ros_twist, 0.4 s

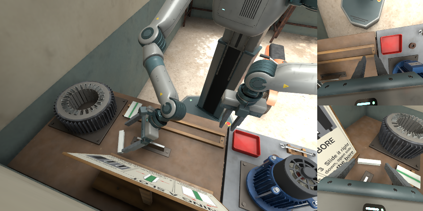R 757 -58 51, 50 -50 -71, -71 -71 1, 116. L 471 234 128, 0 -1 -100, -39 92 -1, 32. Base. Camera 919 258 670, -48 -42 -77, -68 73 2

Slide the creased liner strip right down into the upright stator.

right_twist: {linear: {x: 0.001, y: -0.003, z: 0.000}, angular: {x: 0.00, y: 0.00, z: 0.00}}
right_gripper: {position: 0.116}
left_twist: {linear: {x: 0.001, y: -0.002, z: 0.000}, angular: {x: 0.00, y: 0.00, z: 0.00}}
left_gripper: {position: 0.032}
cmd_vel: {linear: {x: 0.000, y: 0.000}, angular: {z: 0.000}}
